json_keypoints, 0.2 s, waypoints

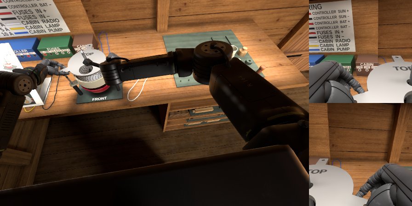R 589 137 1009, 37 51 -78, 89 -43 14, 12, tips 13 21 105, 13 54 106, 6 38 53, -9 36 47, -18 35 43. L 588 314 1009, 36 -52 -77, -90 -41 -14, 11, tips 12 -23 104, 13 -56 105, 5 -38 53, -8 -36 47, -18 -35 43. Base. Camera 121 -7 1445, 49 -8 -87, -15 -99 0
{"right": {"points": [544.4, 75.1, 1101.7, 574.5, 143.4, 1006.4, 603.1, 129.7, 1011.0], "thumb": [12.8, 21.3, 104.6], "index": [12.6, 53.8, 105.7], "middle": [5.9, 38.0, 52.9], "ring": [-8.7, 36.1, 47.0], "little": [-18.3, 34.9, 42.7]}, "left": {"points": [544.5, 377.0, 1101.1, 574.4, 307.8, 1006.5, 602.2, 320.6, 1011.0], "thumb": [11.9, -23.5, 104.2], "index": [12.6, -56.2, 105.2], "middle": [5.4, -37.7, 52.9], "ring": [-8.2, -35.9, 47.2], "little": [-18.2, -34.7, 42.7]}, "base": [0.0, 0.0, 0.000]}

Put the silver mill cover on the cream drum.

{"right": {"points": [543.1, 74.8, 1095.0, 579.0, 140.4, 1000.6, 596.8, 131.8, 1003.6], "thumb": [13.6, 47.4, 95.6], "index": [17.6, 26.5, 93.4], "middle": [5.9, 38.1, 52.9], "ring": [-9.0, 35.6, 46.7], "little": [-18.0, 34.8, 42.6]}, "left": {"points": [543.3, 377.3, 1094.0, 578.5, 310.5, 1000.2, 596.5, 318.8, 1003.2], "thumb": [13.5, -47.2, 95.3], "index": [17.3, -32.0, 95.1], "middle": [5.4, -37.8, 52.9], "ring": [-8.3, -35.2, 46.9], "little": [-17.7, -33.9, 43.4]}, "base": [0.1, 0.1, 0.000]}
